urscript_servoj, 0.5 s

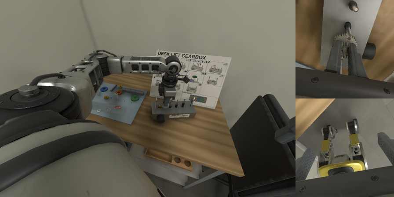R joints 110 34 -71 118 -60 107 -88, 300 -100 324, 0 0 -100, 0 -100 0, 110. L joints 75 56 -79 106 -98 91 4, 430 254 90, -1 0 -100, -70 -71 0, 13. Torso joints 439. Base. Head 45 43. Camera 99 59 467, 52 52 -68, 71 -71 0
servoj([1.9249, 0.5916, -1.2423, 2.0563, -1.0431, 1.8688, -1.5445]) # right
rq_move(0) # right
servoj([1.3058, 0.9795, -1.3808, 1.8487, -1.7166, 1.5845, 0.0784]) # left
rq_move(226) # left
set_torso([0.439])
set_base([0.000, 0.000, 0.0000])
set_head([0.7864, 0.7492])

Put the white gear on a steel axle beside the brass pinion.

servoj([1.9245, 0.5913, -1.2428, 2.0554, -1.0437, 1.8690, -1.5453]) # right
servoj([1.2744, 0.9766, -1.3950, 1.8387, -1.7450, 1.5481, 0.0736]) # left
rq_move(254) # left
set_base([0.000, 0.000, -0.0002])
set_head([0.7840, 0.7495])
